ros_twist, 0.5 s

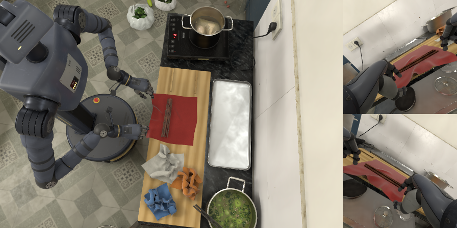R 401 -108 801, 40 21 -89, 90 8 42, 17, tips 15 25 124, 16 69 126, 7 43 74, -10 41 66, -21 39 60. L 396 75 801, 41 -18 -89, -91 2 -42, 18, tips 15 -24 124, 16 -70 126, 6 -44 74, -10 -40 66, -21 -39 60. Base. Camera 577 -389 2007, -4 30 -95, 99 14 1

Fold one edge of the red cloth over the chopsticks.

right_twist: {linear: {x: 0.002, y: -0.002, z: -0.018}, angular: {x: 0.00, y: -0.18, z: -0.03}}
right_gripper: {position: 0.017}
right_thumb: {thumb_x: 0.000, thumb_y: 0.000, thumb_z: 0.000}
right_index: {index_x: 0.000, index_y: 0.000, index_z: 0.000}
right_middle: {middle_x: 0.000, middle_y: 0.000, middle_z: 0.000}
right_ring: {ring_x: 0.000, ring_y: 0.000, ring_z: 0.000}
right_little: {little_x: 0.000, little_y: 0.000, little_z: 0.000}
left_twist: {linear: {x: -0.001, y: 0.007, z: -0.016}, angular: {x: 0.01, y: -0.19, z: 0.02}}
left_gripper: {position: 0.017}
left_thumb: {thumb_x: 0.000, thumb_y: 0.000, thumb_z: 0.000}
left_index: {index_x: 0.000, index_y: 0.000, index_z: 0.000}
left_middle: {middle_x: 0.000, middle_y: 0.000, middle_z: 0.000}
left_ring: {ring_x: 0.000, ring_y: 0.000, ring_z: 0.000}
left_little: {little_x: 0.000, little_y: 0.000, little_z: 0.000}
cmd_vel: {linear: {x: 0.000, y: 0.000}, angular: {z: 0.000}}
